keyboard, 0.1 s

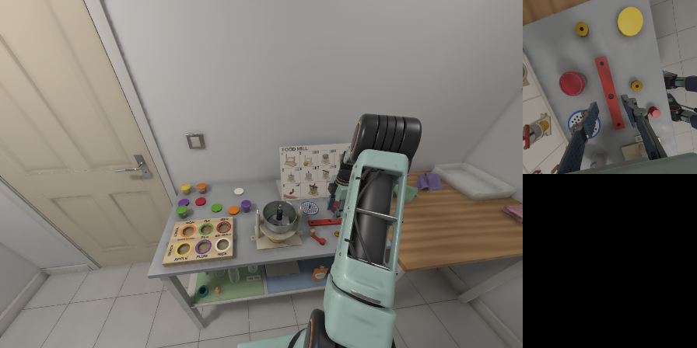R 337 628 556, 0 100 0, 8 0 -100, 53. Base. Camera 1557, 0 59 81, 100 0 0

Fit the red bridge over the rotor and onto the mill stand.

> f13 x6
